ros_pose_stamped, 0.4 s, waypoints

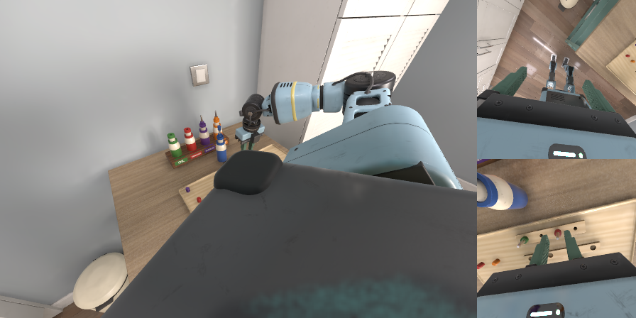R 342 -584 965, 13 -6 -99, -41 -91 0, 30. L 341 132 1274, 0 0 -100, 0 -100 0, 110. Base. Head -60 42. Camera 91 -73 1421, 37 -64 -67, -87 -50 0
right_pose: {position: {x: 0.3421, y: -0.5837, z: 0.9652}, orientation: {x: 0.975, y: -0.209, z: 0.068, w: 0.015}}
right_gripper: {position: 0.0303}
left_pose: {position: {x: 0.3406, y: 0.1318, z: 1.2741}, orientation: {x: 1.000, y: 0.001, z: 0.000, w: 0.000}}
left_gripper: {position: 0.1100}
base: {forward: 0.0000, left: 0.0000, turn_left: 0.000}
head: {pan: -1.049, tilt: 0.732}

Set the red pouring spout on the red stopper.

right_pose: {position: {x: 0.3359, y: -0.5816, z: 0.9610}, orientation: {x: 0.976, y: -0.209, z: 0.067, w: 0.014}}
left_pose: {position: {x: 0.3409, y: 0.1317, z: 1.2744}, orientation: {x: 1.000, y: 0.000, z: 0.000, w: 0.001}}
base: {forward: 0.0000, left: 0.0001, turn_left: 0.000}
